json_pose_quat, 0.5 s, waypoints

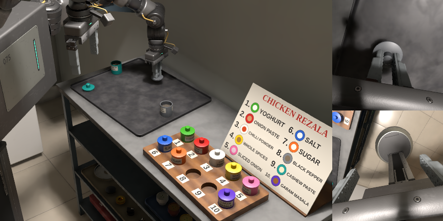R 316 26 497, 0 0 -100, 0 -100 0, 110. L 290 755 52, 0 0 -100, -32 -95 0, 16. Base. Camera 847 -1033 1110, -23 80 -56, 96 28 0
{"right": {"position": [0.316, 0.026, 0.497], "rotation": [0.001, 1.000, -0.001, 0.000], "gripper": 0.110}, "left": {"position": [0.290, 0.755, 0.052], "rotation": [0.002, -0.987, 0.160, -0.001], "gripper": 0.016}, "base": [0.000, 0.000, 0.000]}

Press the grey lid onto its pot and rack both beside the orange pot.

{"right": {"position": [0.316, 0.025, 0.498], "rotation": [0.000, 1.000, -0.001, 0.000]}, "left": {"position": [0.370, 0.586, 0.110], "rotation": [0.001, -0.987, 0.160, 0.000], "gripper": 0.000}}
